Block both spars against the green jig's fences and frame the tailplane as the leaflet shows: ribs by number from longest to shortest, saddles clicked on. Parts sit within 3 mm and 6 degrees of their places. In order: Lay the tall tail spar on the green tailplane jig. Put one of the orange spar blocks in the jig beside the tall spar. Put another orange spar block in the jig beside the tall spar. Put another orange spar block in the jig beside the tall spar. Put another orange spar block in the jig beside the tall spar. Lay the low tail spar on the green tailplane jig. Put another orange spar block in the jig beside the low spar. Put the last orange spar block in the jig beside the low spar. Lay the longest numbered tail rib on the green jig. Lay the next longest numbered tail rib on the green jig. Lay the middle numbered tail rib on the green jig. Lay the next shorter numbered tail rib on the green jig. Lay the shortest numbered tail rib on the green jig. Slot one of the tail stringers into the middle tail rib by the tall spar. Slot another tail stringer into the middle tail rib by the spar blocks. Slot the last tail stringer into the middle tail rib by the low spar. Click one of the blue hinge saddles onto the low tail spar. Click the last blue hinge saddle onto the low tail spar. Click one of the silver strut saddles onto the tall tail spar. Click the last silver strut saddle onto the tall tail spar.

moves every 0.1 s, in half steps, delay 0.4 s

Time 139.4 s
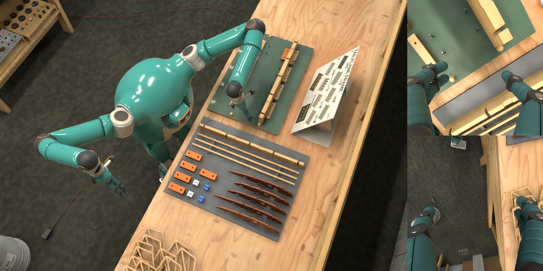C563 R384860382505600498584495446126t500425646i512574647m488574647e322835416 L525891480522597513550501414087t500552645i512449647m488449647e539819543

L417500436498476500500
L418504440500476500500
L420506441500478502500
L424508445500480502500
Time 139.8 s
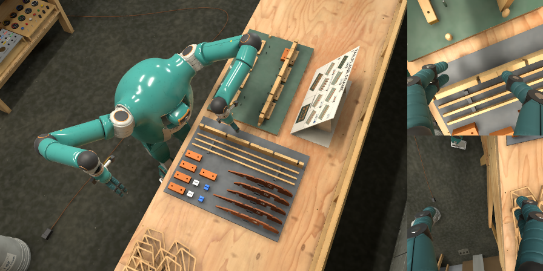C563 R384860382505600498584495446126t500425646i512574647m488574647e322835416 L507891464519597518567501425087t500552645i512449647m488449647e532813518

L426510447500480500500
L430516451498480500500e445506440
L432520453498480500500e446510446
L438526457500482500500e452518450
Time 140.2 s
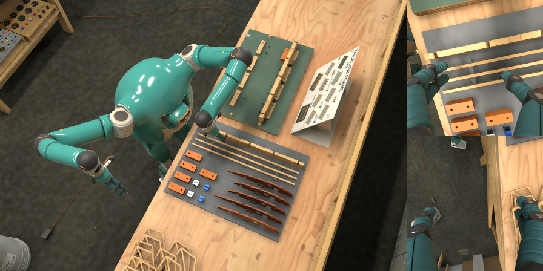C563 R384860382505600498584495446126t500425646i512574647m488574647e322835416 L491892452516597520577500437087t500552645i512449647m488449647e522813499

L444530462500486502500e456520456
L457540472500488502500
L471540481498492500500
L484536489498496500500
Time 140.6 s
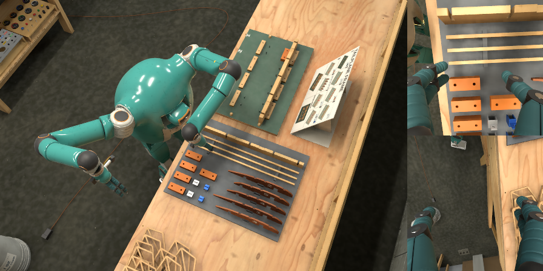C563 R384860382505600498584495446126t500425646i512574647m488574647e322835416 L476895441513596523586500449087t500552645i512449647m488449647e510815485

L494526496
L500514500
hold
hold
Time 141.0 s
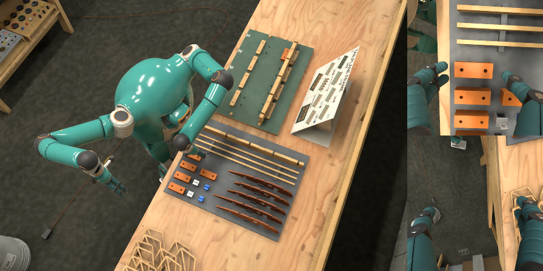C563 R384860382505600498584495446126t500425646i512574647m488574647e322835416 L466904434511597524591500458087t500552645i512449647m488449647e501820476

hold
L500514498
L498526498
L498526498
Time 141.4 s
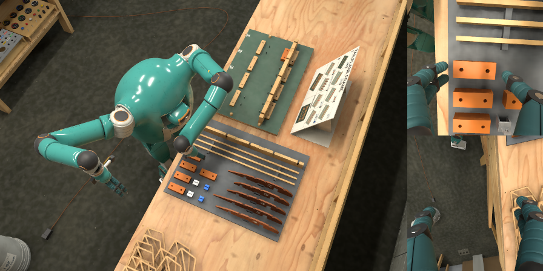C563 R384860382505600498584495446126t500425646i512574647m488574647e322835416 L465907434511597523591500458087t500552645i512449647m488449647e501822475

L500520498
L500512500
hold
hold
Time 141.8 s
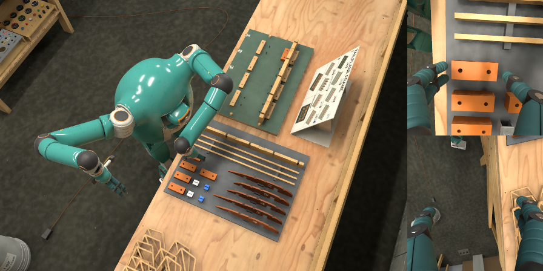C563 R384860382505600498584495446126t500425646i512574647m488574647e322835416 L465910434511597524591500458087t500552645i512449647m488449647e501823474

hold
Lt500492500i500505500m500505500
hold
Lt500494500i500505500m500505500
Lt500499500i500505500m500505500
Lt500499500
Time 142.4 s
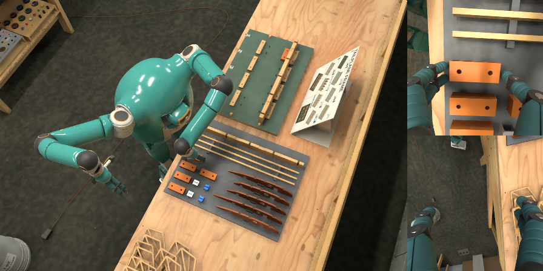C563 R384860382505600498584495446126t500425646i512574647m488574647e322835416 L465912434511597523591500458087t500552645i512449647m488449647e501825473

Lt500486499i500512500m500512500
Lt500474496i500519498m500519498
Lt500472495i500521498m500521498
Lt500471494i500523497m500523497
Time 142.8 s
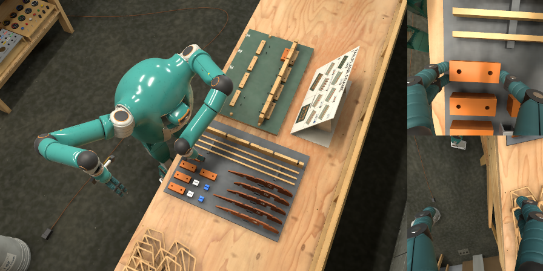C563 R384860382505600498584495446126t500425646i512574647m488574647e322835416 L465912434511597523591500458076t500546646i512453647m488453646e501825473

Lt500475496i500521498m500520498
Lt500479497i500518498m500518498
Lt500482498i500516499m500516499
L500496500t500484499i500514499m500514499
L500488500t500485499i500513499m500513499
L502474502t500485499
L506460504500502500500t500484498
L520448511500506500500t500483498
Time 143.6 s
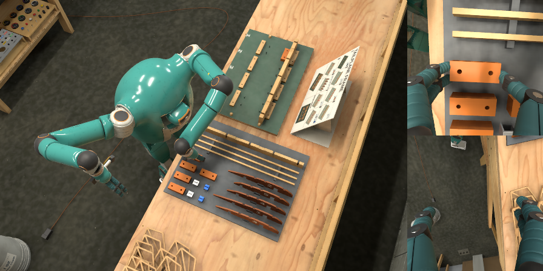C563 R384860382505600498584495446126t500425646i512574647m488574647e322835416 L465912434511597523591500458072t500545645i512456647m488456647e501825473

L541440522500512500500
L559444535500518500500
L570454541502522500500
L578466545502524500500
